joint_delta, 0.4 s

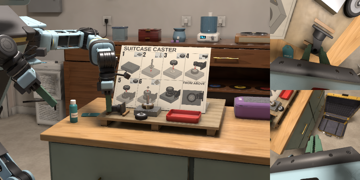R joints 151 36 -115 122 -106 40 48, 515 -38 873, 41 49 -77, 76 -65 0, 4. L joints 110 88 -88 127 79 -78 75, 385 410 728, 4 0 -100, 55 -83 2, 26. Torso joints 271. Base. Camera 1309 -791 1154, -54 81 -23, 84 55 -1

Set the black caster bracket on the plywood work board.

R500500500500500500500496 L499500499499499501500542 B500500500
